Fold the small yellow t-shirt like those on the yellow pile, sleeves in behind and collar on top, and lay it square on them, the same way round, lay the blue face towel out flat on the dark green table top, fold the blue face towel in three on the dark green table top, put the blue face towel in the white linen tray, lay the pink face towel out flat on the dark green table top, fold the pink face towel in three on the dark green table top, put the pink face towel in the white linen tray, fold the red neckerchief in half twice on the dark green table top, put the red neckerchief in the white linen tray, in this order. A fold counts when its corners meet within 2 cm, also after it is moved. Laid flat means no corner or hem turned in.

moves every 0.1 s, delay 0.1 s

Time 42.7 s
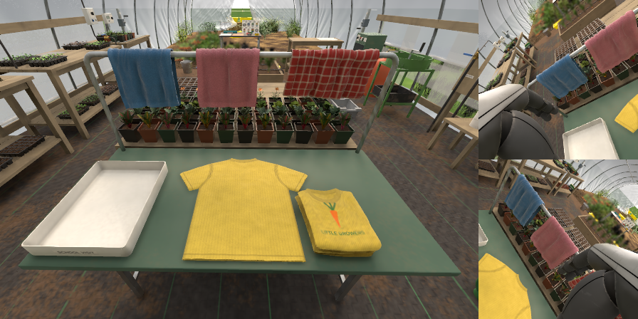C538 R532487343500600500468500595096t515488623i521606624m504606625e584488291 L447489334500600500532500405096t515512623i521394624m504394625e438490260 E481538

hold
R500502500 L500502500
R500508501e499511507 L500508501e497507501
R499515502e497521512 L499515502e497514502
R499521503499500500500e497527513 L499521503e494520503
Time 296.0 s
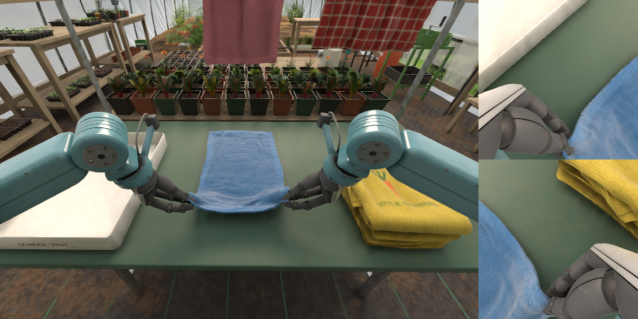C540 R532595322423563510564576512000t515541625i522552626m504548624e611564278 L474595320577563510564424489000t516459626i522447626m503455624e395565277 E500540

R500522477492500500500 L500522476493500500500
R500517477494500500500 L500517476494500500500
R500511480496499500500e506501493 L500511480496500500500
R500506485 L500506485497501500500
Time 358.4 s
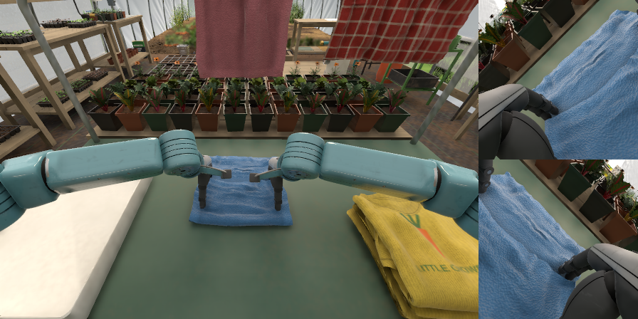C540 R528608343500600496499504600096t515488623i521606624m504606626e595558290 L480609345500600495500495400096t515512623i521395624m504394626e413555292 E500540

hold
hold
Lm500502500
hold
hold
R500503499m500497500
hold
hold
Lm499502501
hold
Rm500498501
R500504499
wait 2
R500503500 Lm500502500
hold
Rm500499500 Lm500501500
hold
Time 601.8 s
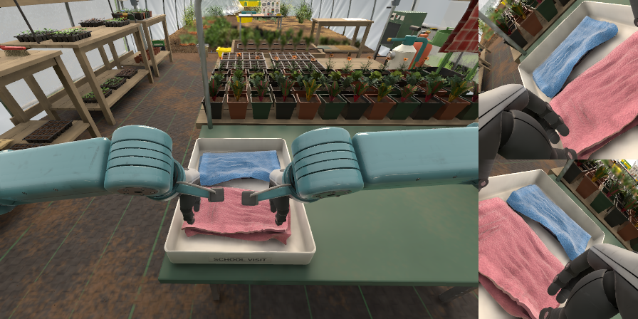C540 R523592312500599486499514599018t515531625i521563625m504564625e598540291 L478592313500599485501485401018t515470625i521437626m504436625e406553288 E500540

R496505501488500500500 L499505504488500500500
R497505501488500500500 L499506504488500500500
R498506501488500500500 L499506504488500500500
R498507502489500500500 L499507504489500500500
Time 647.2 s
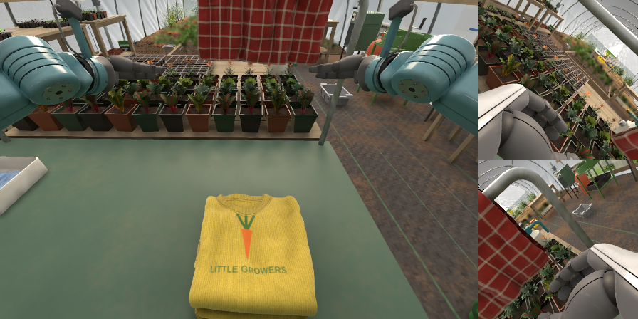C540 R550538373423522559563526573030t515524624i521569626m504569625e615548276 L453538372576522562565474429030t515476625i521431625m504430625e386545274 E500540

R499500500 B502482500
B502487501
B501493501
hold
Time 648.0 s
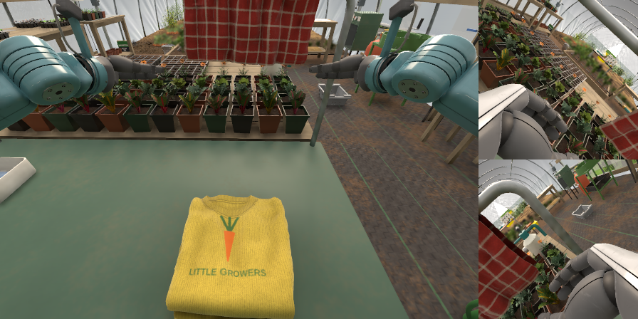C540 R550538373423522559563526573030t515524624i521569626m504569625e617548277 L453538372576522562565474429030t515476625i521431625m504430625e388545274 E500540

R501500508 L506499511
R502501512 L509499517
R503502515 L511499520
R503501516 L512498521
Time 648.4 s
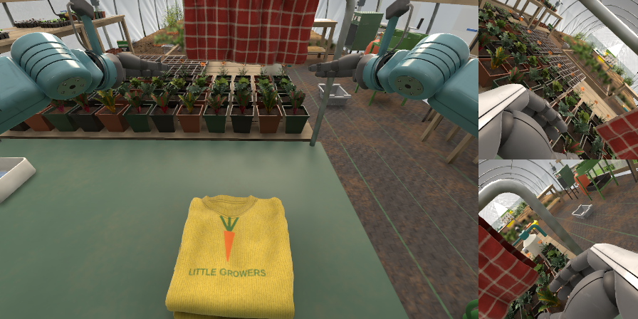C540 R551538377423522559563526573030t515524624i521569626m504569625e615548278 L456537378576522561565474429030t515476625i521431625m504430625e391545278 E500540

R502501517 L511498522
R502501517 L511498522500500500500
R502501517 L511499522
R502500518 L510499522e519494513
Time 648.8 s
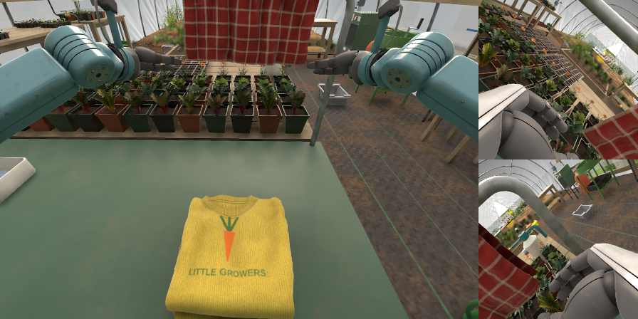C540 R552538384423522559563526573030t515524624i521569626m504569625e612548281 L461537387576522561565474429030t515476625i521431625m504430625e399545285 E500540

R501501519500501500500 L509499523500500500500e520493512
R498500521 L507499524e521494512
R495500522 L506500523
R491500520 L508501520
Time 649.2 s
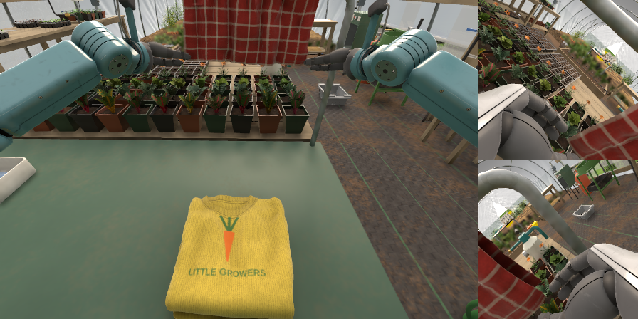C540 R552538393423522560564526573030t515524624i521569626m504569625e606547285 L465536397576522561565474429030t515476625i521431625m504430625e408542290 E500540

R487500515e482494511 L511500515
R487499509 L512499508
R490499504 L510500503
R495501501 L506500501
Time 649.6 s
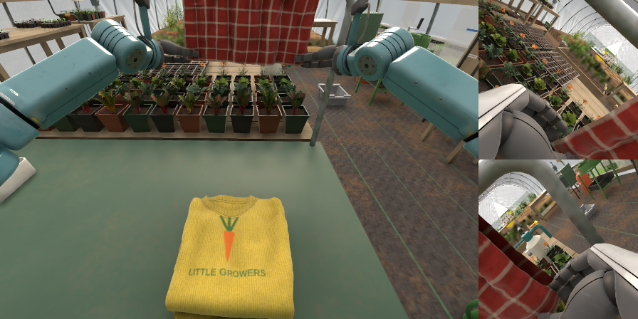C540 R546538399423522560564526573030t515524624i521569626m504569625e599545290 L470536402576522561565474429030t515476625i521431625m504430625e416541294 E500540

hold
L500500500
hold
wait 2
R501500501t500495500i500505500m500505500
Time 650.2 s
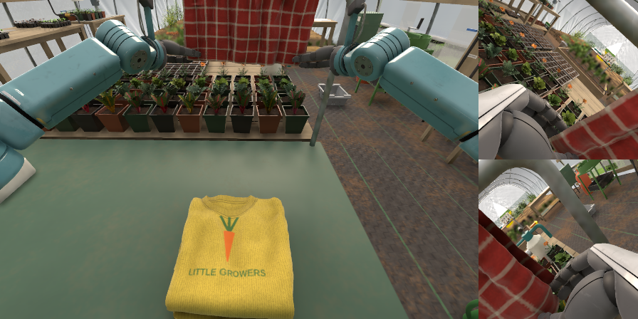C540 R546538399423522560564526572030t515524624i521569626m504569625e598545290 L470536403576522561565474429030t515476625i521431625m504430625e417541294 E500540

R503500502t500494500i500506500m500506500
R503500502
R502500501
R500500501
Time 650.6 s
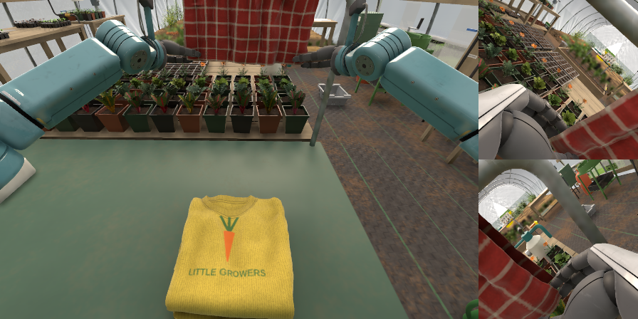C540 R547539399423522560564526573040t515519624i521575626m504575625e598545290 L470536403576522561565474429030t515476625i521431625m504430625e417541294 E500540

R498500500
R496500499
R496500498
hold
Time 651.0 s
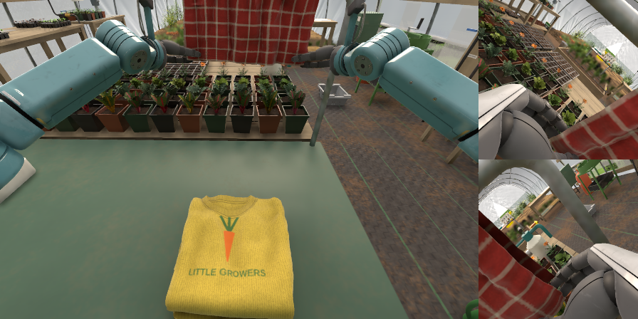C540 R546538399423522560564526572041t515519624i521575626m504575625e598545291 L470536403576522561565474429030t515476625i521431625m504430625e417541294 E500540

hold
R500500500
hold
Rt500503500i500497500m500497500 Lt500495500i500503500m500503500
Rt500506500i500494500m500495500 Lt500493500i500505500m500505500
Rm500495500 Li500505500m500505500
Rt500505500i500494500m500495500 Lt500495500i500506500m500505500
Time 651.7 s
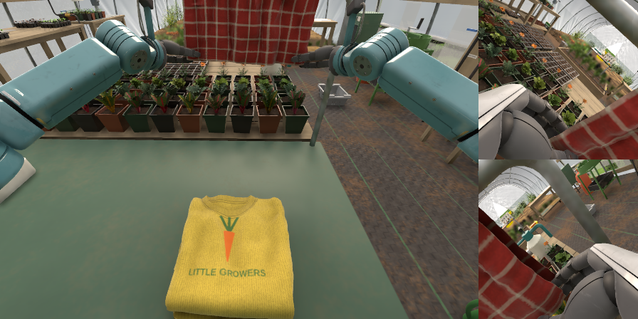C540 R545538399423522560564526572034t515522624i521571626m504572625e598545291 L470536403576522561565474429022t515471625i521434626m504434625e417541294 E500540

Rt500504500i500494500m500495500 Lt500495500i500505500m500505500
Rt500504500i500494500m500495500 Lt500495500i500506500m500505500
Rt500504500i500494500m500495500 Lt500495500i500506500m500505500
Rt500504500i500494500m500495500 Lt500495500i500506500m500505500
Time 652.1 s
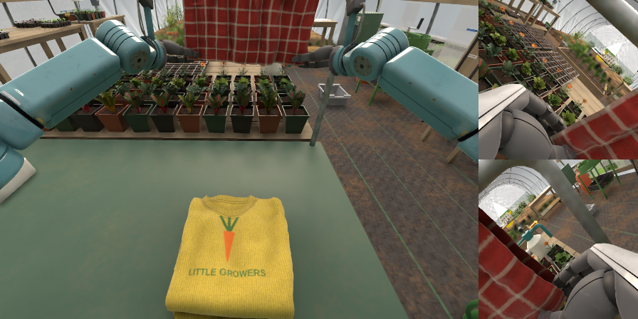C540 R545538399423522560564526572022t515527624i521564626m504566625e598545291 L470536403576522561565474429010t515465625i521441626m504440625e417541294 E500540

Rt500504500i500494500m500495500 Lt500495500i500506500m500505500
Rt500504500i500494500m500495500 Lt500495500i500506500m500506500
Rt500505500i500494500m500495500 Lt500495500i500506499m500506500
Rt500505500i500494500m500495500 Lt500493499i500507498m500506499
